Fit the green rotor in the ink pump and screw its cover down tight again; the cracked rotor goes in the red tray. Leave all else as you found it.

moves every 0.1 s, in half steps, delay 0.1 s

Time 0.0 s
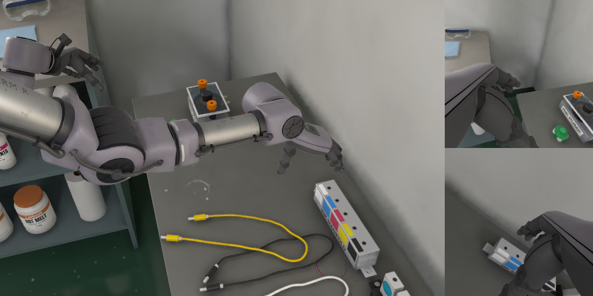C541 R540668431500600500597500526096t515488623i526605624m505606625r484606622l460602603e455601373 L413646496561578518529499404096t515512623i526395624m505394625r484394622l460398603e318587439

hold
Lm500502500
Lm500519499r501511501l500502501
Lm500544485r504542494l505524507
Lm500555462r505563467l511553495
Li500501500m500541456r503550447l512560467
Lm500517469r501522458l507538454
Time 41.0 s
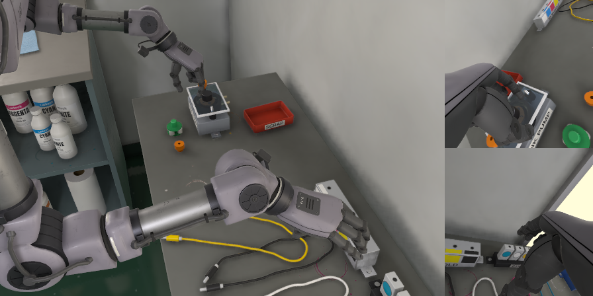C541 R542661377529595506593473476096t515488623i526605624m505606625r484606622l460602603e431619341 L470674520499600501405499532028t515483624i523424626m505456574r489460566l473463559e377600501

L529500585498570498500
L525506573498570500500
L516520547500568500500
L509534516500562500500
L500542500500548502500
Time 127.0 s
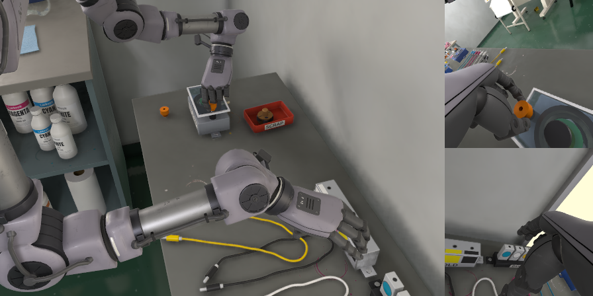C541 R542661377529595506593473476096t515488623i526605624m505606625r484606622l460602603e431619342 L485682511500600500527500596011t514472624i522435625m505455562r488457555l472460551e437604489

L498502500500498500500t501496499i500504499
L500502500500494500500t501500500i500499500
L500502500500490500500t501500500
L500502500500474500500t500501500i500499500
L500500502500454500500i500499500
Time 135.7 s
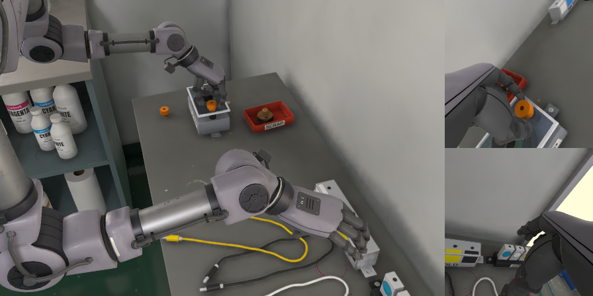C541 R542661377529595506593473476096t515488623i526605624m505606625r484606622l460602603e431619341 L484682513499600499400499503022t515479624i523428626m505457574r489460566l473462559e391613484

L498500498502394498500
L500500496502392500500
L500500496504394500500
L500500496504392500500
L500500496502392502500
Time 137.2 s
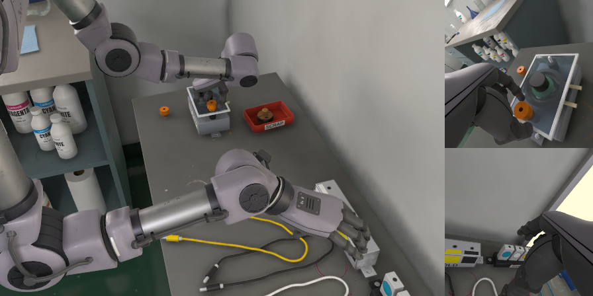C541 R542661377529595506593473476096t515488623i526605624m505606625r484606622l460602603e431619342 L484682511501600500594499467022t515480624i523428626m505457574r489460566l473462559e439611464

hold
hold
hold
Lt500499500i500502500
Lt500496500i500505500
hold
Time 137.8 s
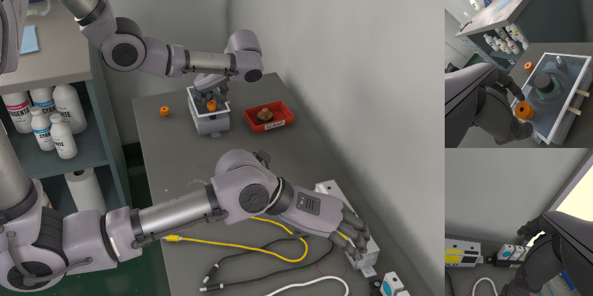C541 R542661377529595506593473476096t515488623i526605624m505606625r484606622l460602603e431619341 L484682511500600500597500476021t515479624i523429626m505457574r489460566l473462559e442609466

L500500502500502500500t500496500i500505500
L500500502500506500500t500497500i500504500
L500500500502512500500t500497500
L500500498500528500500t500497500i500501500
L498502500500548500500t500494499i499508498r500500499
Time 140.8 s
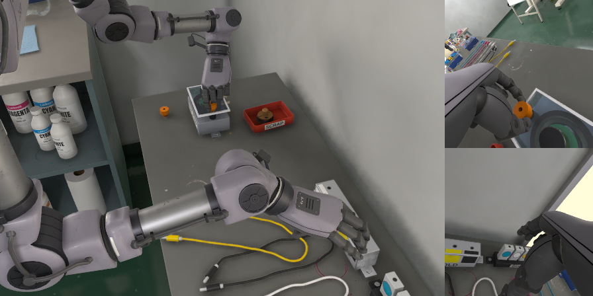C541 R542661377529595506593473476096t515488623i526605624m505606625r484606622l460602603e431619342 L485682512501600500517500598012t515472624i522435626m505455563r488457557l472460551e432605491

Lt502485496i499518494
Lt502487497i499517495
Lt502488497i499515495
L502500500500500500500t501490498i499514496
hold
Lt501489497
hold
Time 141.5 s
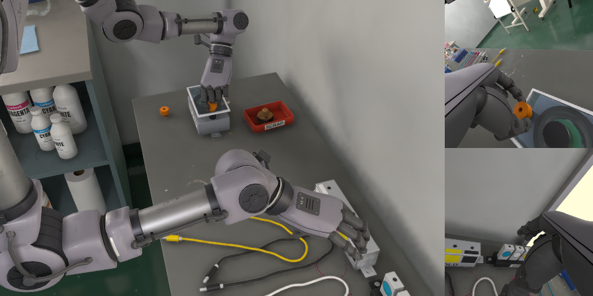C541 R542661377529595506593473476096t515488623i526605624m505606625r484606622l460602603e431619341 L484682512500600500528500596012t515472624i522435626m505455563r488457556l472460551e437604489

Lt501491498i499512497
L504500500500498500500t500496500i499505499
Lt500501500i500500499
L504500500500494500500i500500499
L504500500500490500500t500501500i500500499
L502498500500476500500t500501500i500500501
L502498502500458500500t500503500i500499500
L498500504500432500500t500506500i501494500m500501502r500501502l500501502
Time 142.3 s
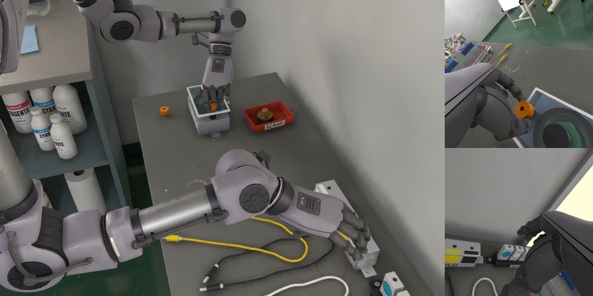C541 R542661377529595506593473476096t515488623i526605624m505606625r484606622l460602603e431619341 L485682512500600500515500599015t515474624i522432626m505455563r488457556l472460551e435605490

L498502504500408500500t500505500m500501506r500501505l500501504
L498502502498396498500m500502507r500503506l501502505
L498500502498392498500i500499500m500501507r500502506l500502505
L496500502500392498500i500501500m500500505r500501505l500501504
L496500500500392498500r500500504
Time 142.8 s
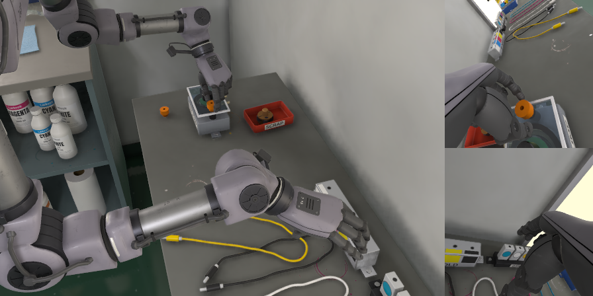C541 R542661377529595506593473476096t515488623i526605624m505606625r484606622l460602603e431619341 L485682513499600500443499582022t515479624i523426626m505457570r489460562l473462557e409609494

L496500500500392498500m500499502
L498500500500392498500l500500501
L498500498500392498500
L498500498502392498500
L498500498502392498500
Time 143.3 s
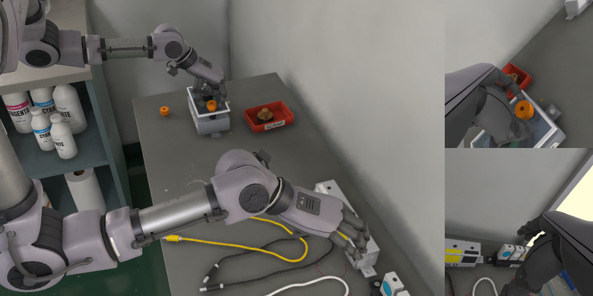C541 R542661377529595506593473476096t515488623i526605624m505606625r484606622l460602603e431619341 L484682513499600499401499488023t515480624i523428626m505456574r489460566l473462559e390614480

L498502498502392500500
L498502496502394500500
L500500496504390500500
L500500496502390502500
L502500498502394502500
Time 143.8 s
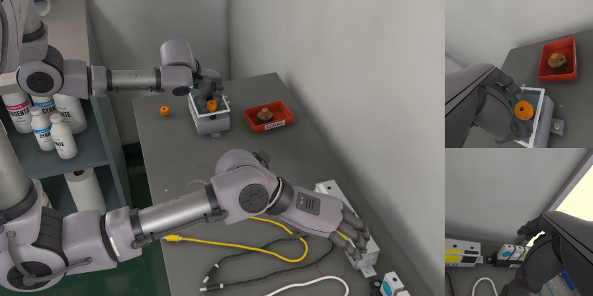C541 R542661377529595506593473476096t515488623i526605624m505606625r484606622l460602603e431619342 L483682512501600499455499411023t515480624i523428626m505456574r489460566l473462560e397619459

L500500498502394502500
L500500496502390502500
L502498496502390502500
L504498496500392504500
L502498496498394504500
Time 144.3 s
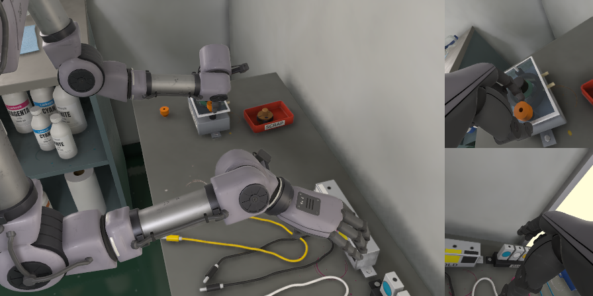C541 R542661377529595506593473476096t515488623i526605624m505606625r484606622l460602603e431619342 L484682512502600500549499413023t515480624i523428626m505456574r489460566l473462560e420618455

L502498498500392504500
L502498498500410504500
L502496500500434502500
L500498498498460502500
hold
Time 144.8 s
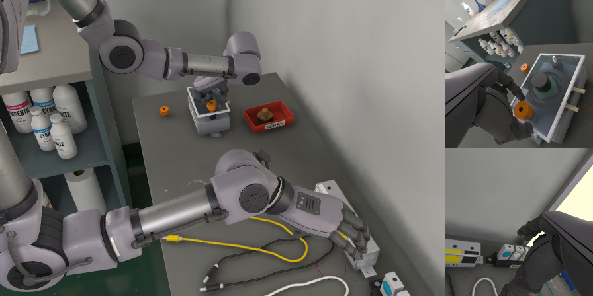C541 R542661377529595506593473476096t515488623i526605624m505606625r484606622l460602603e431619342 L484682511501600501596499473023t515480624i523428626m505456574r489460566l473462560e441610465

hold
L500500500500500500500
hold
Lt500499500i500502500
Lt500496500i499505500
Li499506500
L500500500500502500500t500496500i499506500
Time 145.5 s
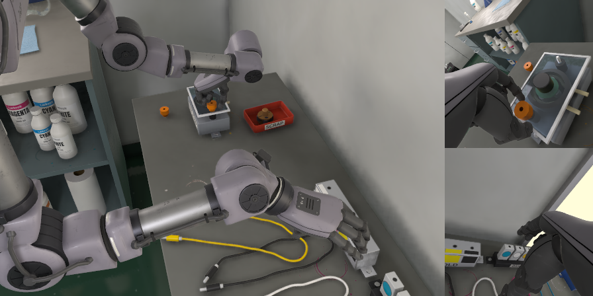C541 R542661377529595506593473476096t515488623i526605624m505606625r484606622l460602603e431619341 L484682511500600500597500476022t515479624i523429626m505456574r489460566l473462560e442609466

Lt500496500
L500500500500506500500t500496500i500501499
L500500500500510500500t500498500i499505499
L500500500500524500500t501492498i499513496m500500498r500499498l500500498
L500500500500542500500t501487496i498518494m500500497r500500497
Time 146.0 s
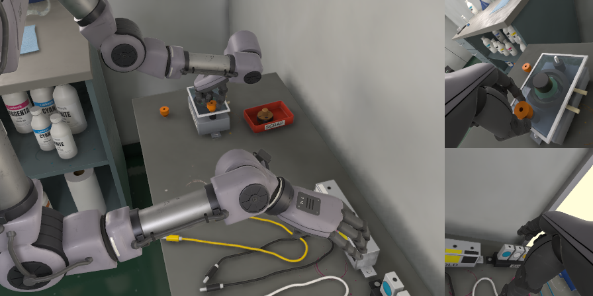C541 R542661377529595506593473476096t515488623i526605624m505606625r484606622l460602603e431619341 L484682511500600500596500472014t515474624i522433626m505456574r489460566l473462560e441610466

L498500500500568500500t501488497i499515495m500500497r500500497l500500497
L498500500500592500500t501486496i499517495m500500497r500500497
L498500500500604500500t502484496i499518494m500500497r500500497l500500498
L498500500500606498500t502482495i499520493m500500497r500500497l500500498
L498500500500608498500t502485496i499517494m500500497r500500497l500500498
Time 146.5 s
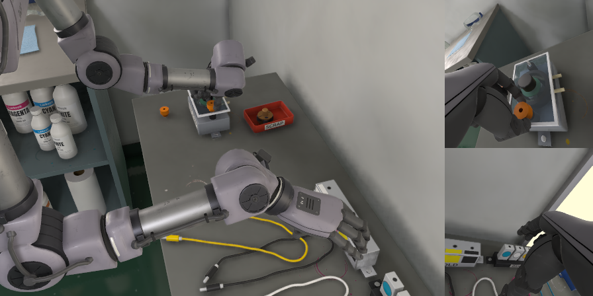C541 R542661377529595506593473476096t515488623i526605624m505606625r484606622l460602603e431619341 L484682512500600499559500419012t515473624i522436626m505456569r489460561l473462556e427616457

L496500502502608498500t501488497i499514496m500500497r500499497l500500498
L498500502502608498500t501490497i499512496m500500497l500499498
L498500504500606500500t501492498i499511497m500500497r500499498l500499498
L498500504500608500500t501493498i499509497m500499498r500499499l500499498
L498500504500606498500m500499498r500499499
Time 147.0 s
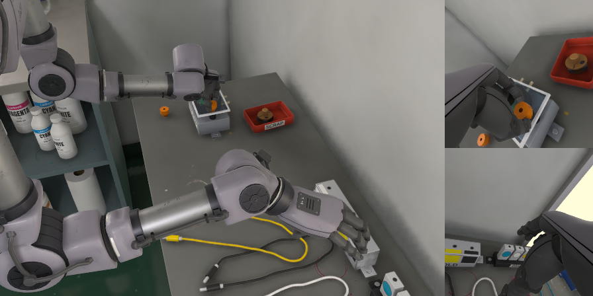C541 R542661377529595506593473476096t515488623i526605624m505606625r484606622l460602603e431619341 L484682512499600500465499406013t515474624i522436626m505456565r488459557l473461553e402619456

L500500502498606498500t499491498i499510497r500499499l500499499
L500500502498606498500t499488497i499513496
L502500502498608498500t500484496i498518494
L502500502498608500500
L502500500498608500500
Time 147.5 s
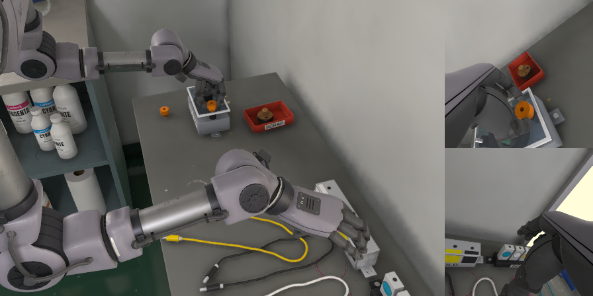C541 R542661377529595506593473476096t515488623i526605624m505606625r484606622l460602603e431619341 L484682513500600501403500476012t516473624i522436626m505455563r488458556l472460551e389616474

L498500500500460500500i499517494
Lt498485496r500499500
hold
Lt507487496
hold
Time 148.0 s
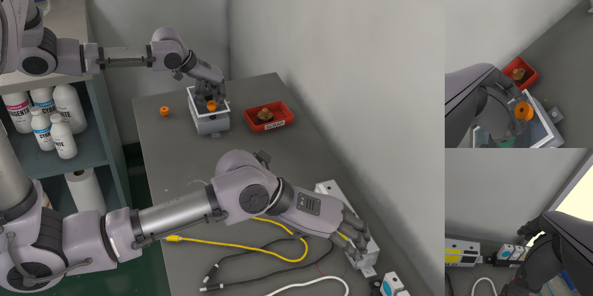C541 R542661376529595506593473476096t515488623i526605624m505606625r484606622l460602603e431619341 L484682513500600501403500478010t509471623i522436626m505455563r488457556l472460551e389615474

L498500498500508500500t508492498i499512496l500499499
L500500498500522500500t508494499i499510497
L500500500498542500500
L500500500498560502500t507493499
L500500498498572502500t505491498i499511497
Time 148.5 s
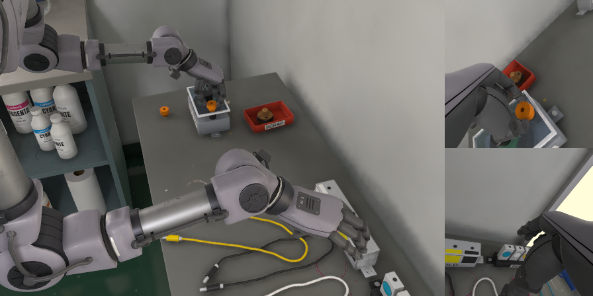C541 R542661377529595506593473476096t515488623i526605624m505606625r484606622l460602603e431619341 L484682513500600501400500494012t513473624i522436626m505455563r488457556l472459550e390614478

L500502496498576500500t503489498i499513496
L500500496498568500500t501488497i499514496
L498500496498552502500
L496502494498534502500
L498500500500490500500t499490498i499513496
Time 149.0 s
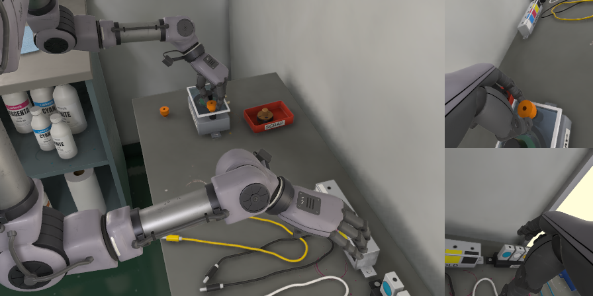C541 R542661377529595506593473476096t515488623i526605624m505606625r484606622l460602603e431619341 L485682513500600502412499548012t518473624i522436626m505455563r488457556l472459550e398611491

L500500502
hold
L500500502
hold
Lt500493499i499508498
Lt500498500i500502500
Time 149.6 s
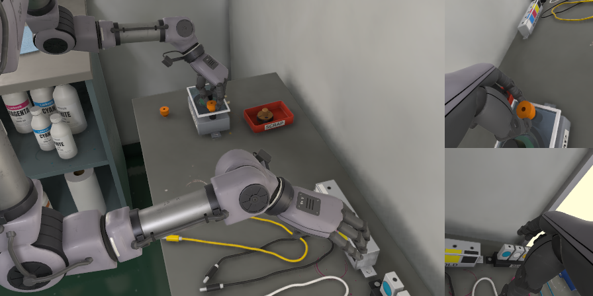C541 R542661377529595506593473476096t515488623i526605624m505606625r484606622l460602603e431619341 L485682513500600501412499548014t516474624i522434626m505455563r488457556l472459550e397611490

Lt500501500i500499500
hold
Lt500501500
Lt500501500i500500499
Lt500504500i500497500
Lt500506500i501492500m500501504r500502504l500502503
Lt500504500i501493500m500501506r500503506l500501504
Li500497500m500500507r500503507l500501504
Lt499500500m500500506r500501505l500501505
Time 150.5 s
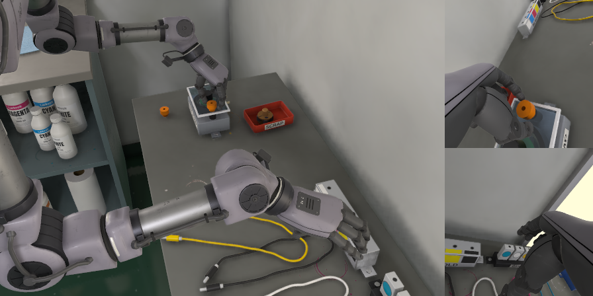C541 R542661377529595506593473476096t515488623i526605624m505606625r484606622l460602603e431619341 L485682513500600502412499548023t516479624i523426626m505456567r489459560l472461553e397611490

Lm500500505r500500504l500501504
Li500501500l500501504
L500500500500498500500m500500502
Lr500500501
L500500500500496500500
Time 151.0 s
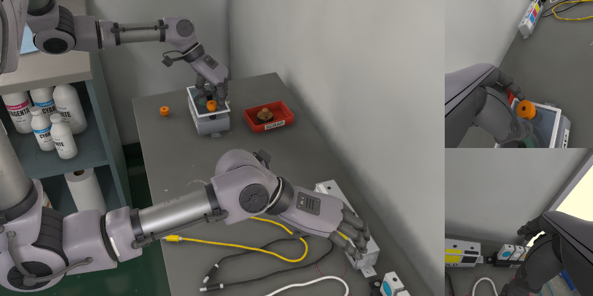C541 R542661377529595506593473476096t515488623i526605624m505606625r484606622l460602603e431619341 L485682513500600502412499547023t515479624i523428626m505456574r489460565l473462559e397611490

L500500500500488500500
L498500498500472500500
L496502498500454498500
L494502498500430498500
L494502500500412498500
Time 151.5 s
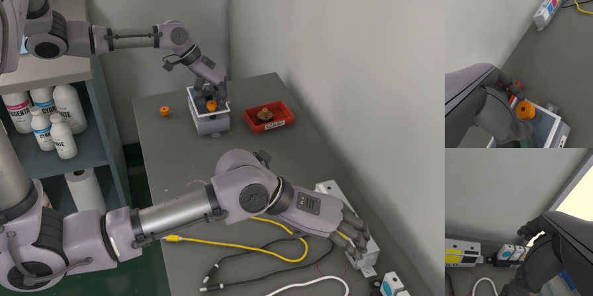C541 R542661377529595506593473476096t515488623i526605624m505606625r484606622l460602603e431619341 L485682513500600501403500523022t515479624i523428626m505456574r489460566l473462559e393612487

L496500498500406498500
L498498498502412498500
L498500496502428498500
L498502496502450500500
L498500500502474500500
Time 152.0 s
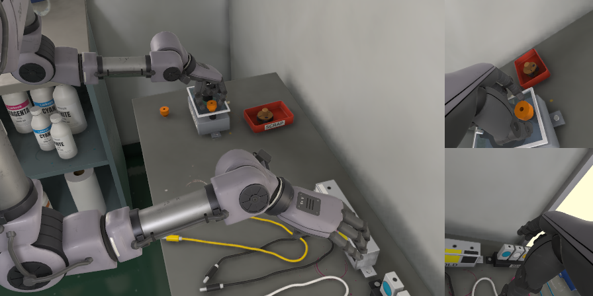C541 R542661377529595506593473476096t515488623i526605624m505606625r484606622l460602603e431619341 L484682512501600501413501451022t515479624i523428626m505456574r489460566l473462559e390617468

hold
hold
hold
Lt500497500i499504500
L500500500500502500500t500495500i499507500
L500500500500504500500t500495500
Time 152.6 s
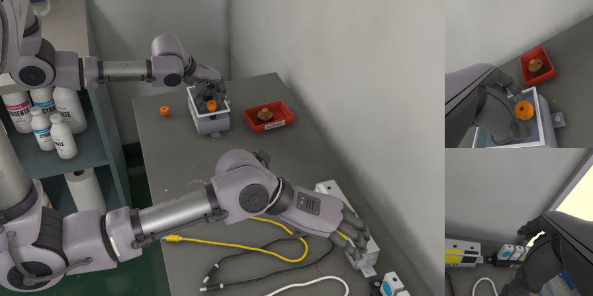C541 R542661377529595506593473476096t515488623i526605624m505606625r484606622l460602603e431619341 L483682513501600502417501445021t515479624i523428626m505456574r489460566l473462559e391617465

L500500500500508500500t500495500i499504500
L500500500500520502500t500499500i499504499
L500502500500534502500t501494498i499510497m500500499r500500499l500500499
L502502500500554500500t501493498i499511497m500500497r500500497l500500497
L502500500500570500500i499511497
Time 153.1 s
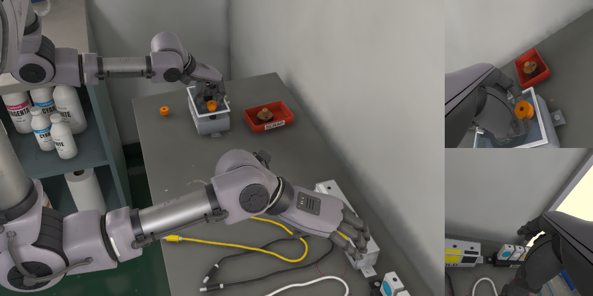C541 R542661377529595506593473476096t515488623i526605624m505606625r484606622l460602603e431619341 L484682513500600502409501458013t515473624i522434626m505456574r489460566l473462559e390617468

L502500500500578502500t500488497i499515495m500500497r500500497
L502500500500576502500t500483495i499519493m500500497r500500497l500500498
L500500500498554502500t500483495i499519493m500500497l500500498
L498500500498530500500t499482495m500500497r500500497l500500498
L498500498498516500500m500500497l500499498
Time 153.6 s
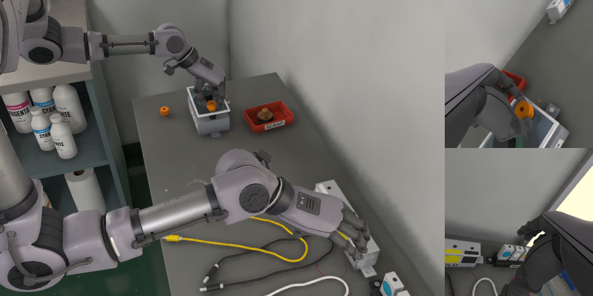C541 R542661377529595506593473476096t515488623i526605624m505606625r484606622l460602603e431619341 L485682513500600502401500517012t518473624i522436625m505456569r489460561l473462555e391613484

L500500500500500500500m500500497r500499497l500499498
hold
Lt497482494m500500497r500499498l500499498
hold
hold
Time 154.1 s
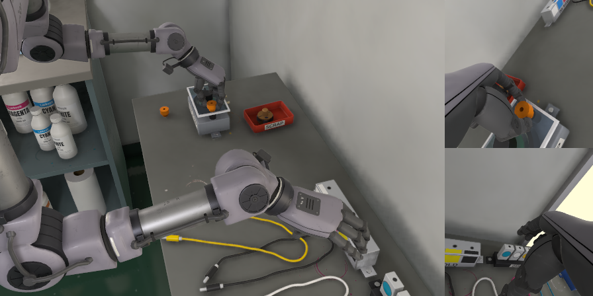C541 R542661377529595506593473476096t515488623i526605624m505606625r484606622l460602603e431619341 L485682513501600502402500520012t517473624i522436625m505456565r488459558l473461553e391613484

Lt498484495i499517494m500499499r500499499l500499499
Lt499493499i500508498
Lt500500501i500499500m500500501r500500501l500500501
Lt500501500r500501501l500501501
Li500499500
Lt500500499
Lt500502500i500499500
Lt500506500i501494500m500501501r500500501l500500501
Lt499508500i501490499m500501505r500501505l500501504
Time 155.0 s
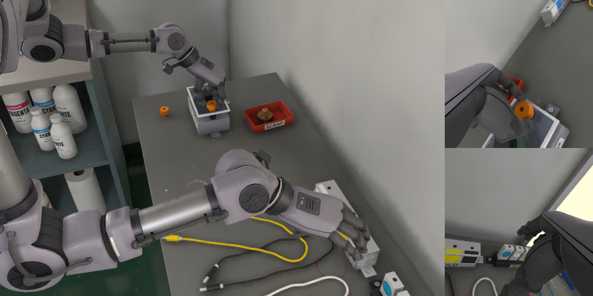C541 R542661377529595506593473476096t515488623i526605624m505606625r484606622l460602603e431619341 L485682513501600502402500520016t517475624i522433626m505456564r488459557l472461552e391613484

Li501493500m500500506r500501506l500502505
Lt498503500m500500506r500501506l500501505
Lm500500506r500500504l500501504
hold
L498486500500490500500
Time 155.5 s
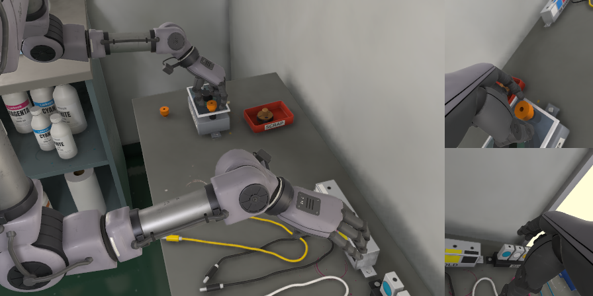C541 R542661377529595506593473476096t515488623i526605624m505606625r484606622l460602603e431619341 L485682513501600502402500521027t515483624i523425626m505457570r489460564l473462557e391613484

L498466500500476500500r500500501
L482458507500460500500
L461460519500448500500
L435474532498440500500
L418490541498436500500
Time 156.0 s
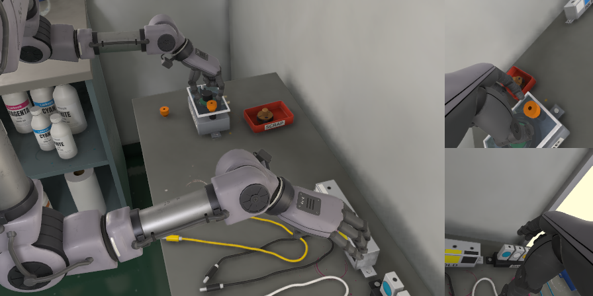C541 R542661377529595506593473476096t515488623i526605624m505606625r484606622l460602603e431619341 L481675515500600502400500494027t515483624i523425626m505457574r489460566l473463559e383611483

L410500545500436500500
L406500547500436500500
L406502547500436500500
L408502547500436500500
L423516537500438500500
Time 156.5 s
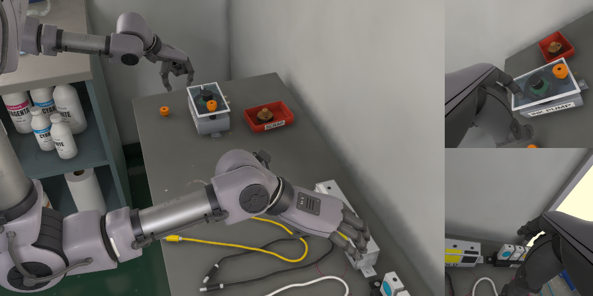C541 R542661377529596506593473476096t515488623i526605624m505606625r484606622l460602603e431619341 L457673526500600500420500440027t515483624i523425626m505457574r489460566l473463559e364603486

L439532530500438500500
L468542513500450500500
L490542504500464500500
L498530500500478500500
L500514500
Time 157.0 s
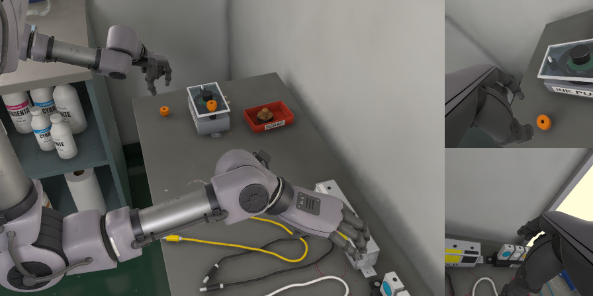C541 R542661377529595506593473476096t515488623i526605624m505606625r484606622l460602603e431619341 L444681533500600500457500410027t515483624i523425626m505457574r489460566l473463559e363604481

hold
L502500500
hold
L500510500
L498526500
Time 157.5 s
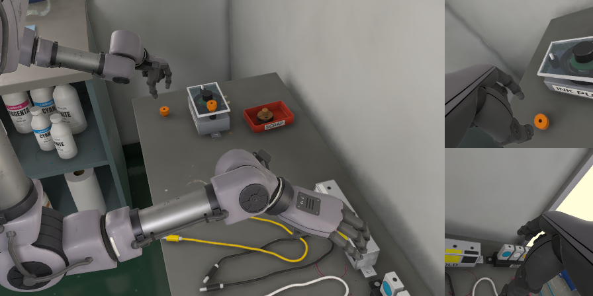C541 R542661377529595506593473476096t515488623i526605624m505606625r484606622l460602603e431619341 L445682533500600500461500408027t515483624i523425626m505457574r489460566l473463559e364605480

L500542498
L500550498
L500552498
L498552500
L500546500
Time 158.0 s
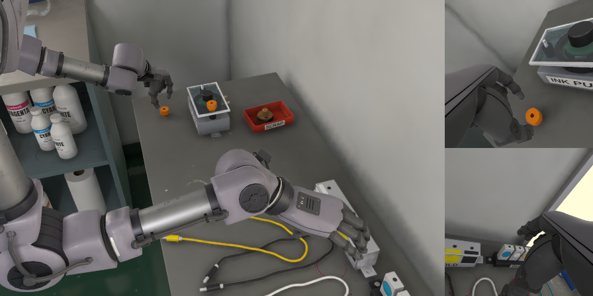C541 R542661377529595506593473476096t515488623i526605624m505606625r484606622l460602603e431619342 L444693532500600500461500408027t515483624i523425626m505457574r489460566l473463559e369609476

L500536498
L500522498
L500508500
hold
L500500500
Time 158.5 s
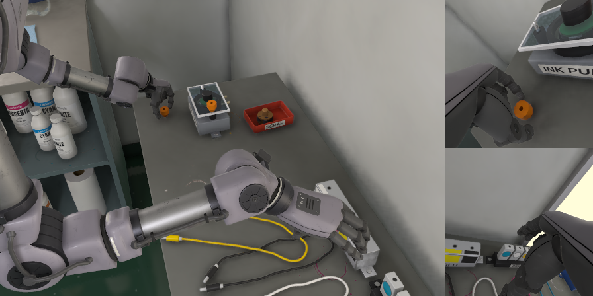C541 R542661377529595506593473476096t515488623i526605624m505606625r484606622l460602603e431619342 L444701532500600500461500408027t515483624i523425626m505457574r489460566l473463559e374611474

Li500501500
Lt500496500i499504500
Lt500495500i499505500
Li499505500
Lt500496500i499505500
Lt500497500i499505500
Lt500497500i499505500
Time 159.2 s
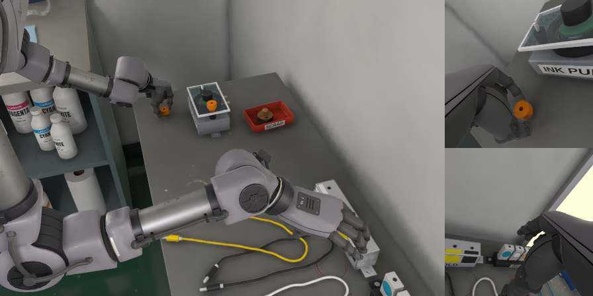C541 R542661377529595506593473476096t515488623i526605624m505606625r484606622l460602603e431619341 L444701532500600500461500408018t515477624i522432626m505457574r489460566l473463559e374611474

Lt500496500i499506500
Li499506500
Li500504499
Lt501491498i499509496m500500498r500500498l500499498
Lt502484496i499514494m500500497r500500497l500500497
